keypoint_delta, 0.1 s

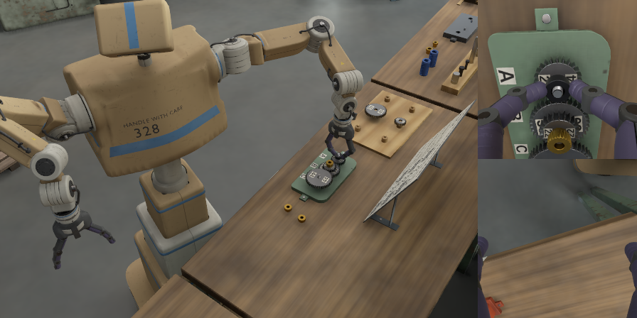R -470 1071 795, 0 100 0, 86 0 50, 126, tips 0 -74 146, 0 74 147. L 272 1250 1308, 0 100 1, 79 1 -62, 19, tips 0 18 145, 0 -17 145. Base. Camera 1308, -4 69 72, 100 6 0

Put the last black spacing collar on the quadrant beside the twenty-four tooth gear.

R500500500 L500505500489499509511499491t500489496i500516493 B500500500
